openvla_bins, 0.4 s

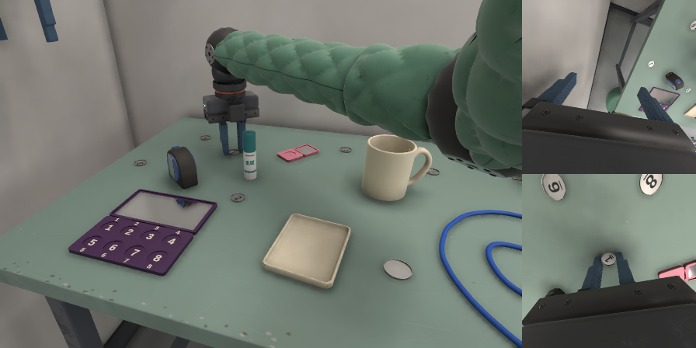R -62 -59 761, 1 87 49, 93 -19 31, 25. L -448 -265 635, 1 87 49, 97 11 -23, 110. Camera 1131, -1 -87 -49

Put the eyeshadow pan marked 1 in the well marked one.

123 116 113 128 128 128 51 128 128 128 128 128 128 255
